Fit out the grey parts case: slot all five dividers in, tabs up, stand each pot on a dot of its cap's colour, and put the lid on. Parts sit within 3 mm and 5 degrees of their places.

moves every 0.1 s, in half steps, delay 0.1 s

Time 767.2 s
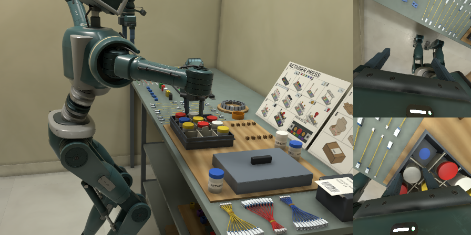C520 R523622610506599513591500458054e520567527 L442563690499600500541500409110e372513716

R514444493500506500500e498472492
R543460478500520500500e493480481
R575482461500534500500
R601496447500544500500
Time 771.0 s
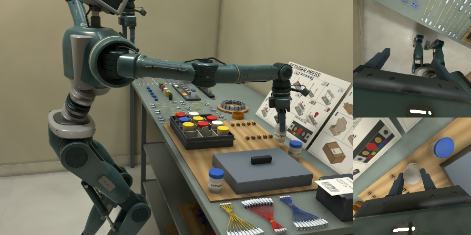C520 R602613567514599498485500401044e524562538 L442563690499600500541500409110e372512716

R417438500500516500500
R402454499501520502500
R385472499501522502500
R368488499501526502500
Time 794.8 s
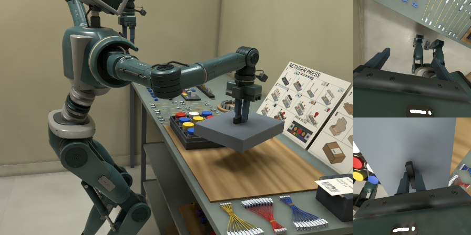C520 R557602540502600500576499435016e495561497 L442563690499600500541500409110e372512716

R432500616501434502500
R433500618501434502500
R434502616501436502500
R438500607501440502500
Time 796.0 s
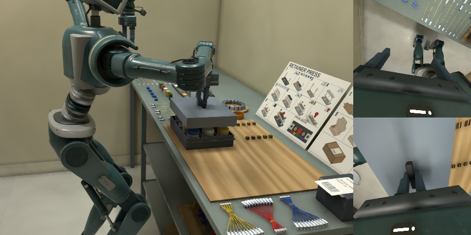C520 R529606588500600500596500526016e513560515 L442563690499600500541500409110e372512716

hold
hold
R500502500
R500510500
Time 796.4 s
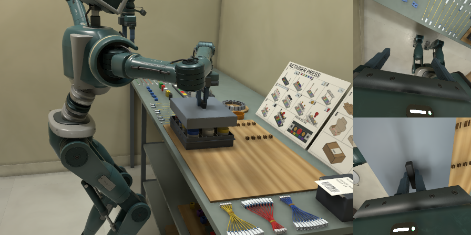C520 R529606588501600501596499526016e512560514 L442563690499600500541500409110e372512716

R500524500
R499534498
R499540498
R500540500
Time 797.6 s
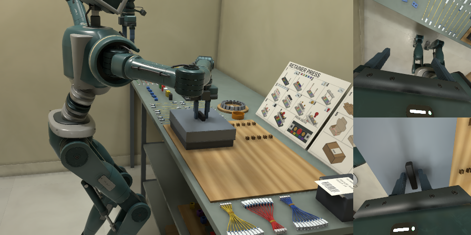C520 R529619588501600501596499526033e512565514 L442563690499600500541500409110e372512716

hold
R500488500500500500540
R499472503500500500540
R499442512500500500540
R496414527500500500533
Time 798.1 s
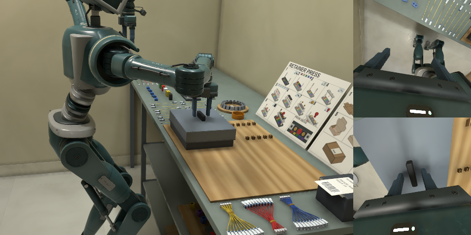C520 R529613589501600501596499526056e513563515 L442563690499600500541500409110e372512716

R483400549e529462548
R465400568e536450569
R439412573
R413430563
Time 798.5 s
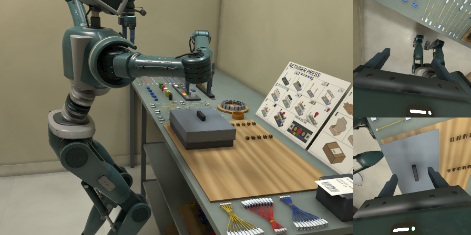C520 R521592602501600501596499526080e519553527 L442563690499600500541500409110e372513716

R391458546
R382480530
R397498515
R422506507
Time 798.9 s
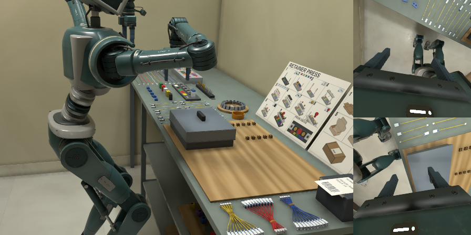C520 R500586609501600501596499527080e522548537 L442563690499600500541500409110e372512716

R454512502
R480512501
R496510500
hold
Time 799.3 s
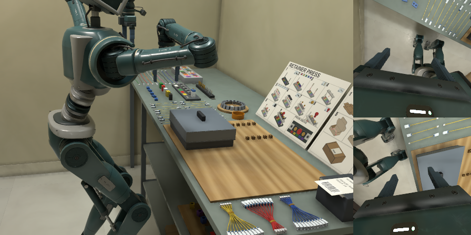C520 R491589609501600501596499527080e523547542 L442563690499600500541500409110e372513716

hold
hold
hold
hold
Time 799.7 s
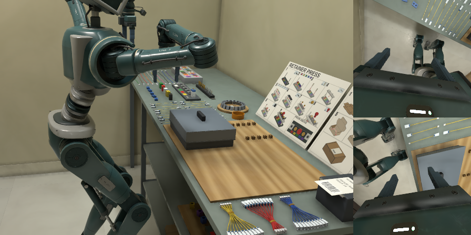C520 R491589609501600501596499527080e523547542 L442563690499600500541500409110e372513716

hold
hold
hold
hold
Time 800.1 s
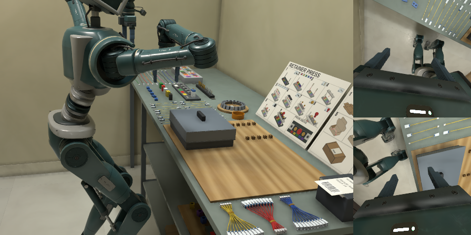C520 R492589609500600501596499527080e523547542 L442563690499600500541500409110e372513716

done
